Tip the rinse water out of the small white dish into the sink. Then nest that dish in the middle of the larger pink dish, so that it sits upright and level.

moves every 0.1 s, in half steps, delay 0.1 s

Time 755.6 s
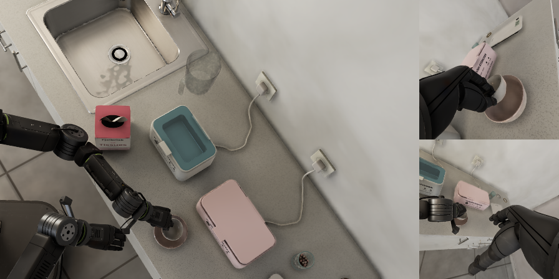C568 R480857308500600500600500501081t513490603i518589604m503590605r489590602l476588586e419813241 L525928328517599496404517521000t512466604i518456605m505456605r491464547l482465543e446906390

L496534500501500507500e505490503
L497536501503500508500
L497534501503500508500
L497532501501500507500
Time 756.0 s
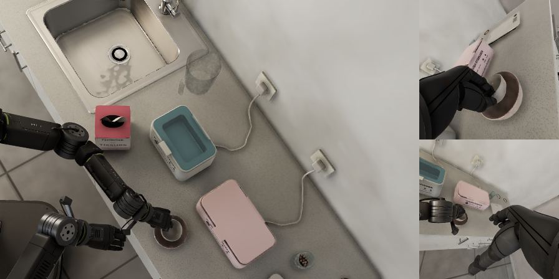C568 R480856308500600500600500501081t513490603i518589604m503590605r489590602l476588586e419813241 L524933328514599497403514521000t512466604i518456605m505456605r491464547l482465543e446905391

L497528501502500505500
L497526501500500504500
L497520501
L497518501501500503500
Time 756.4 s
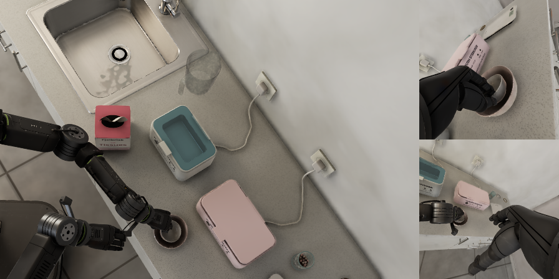C568 R480857308500600500600500501081t513490603i518589604m503590605r489590602l476588586e419813241 L524938328510599498403510521000t512466604i518456605m505456605r491464547l482465543e446906389

L496514503
L496510503
L497506501
hold
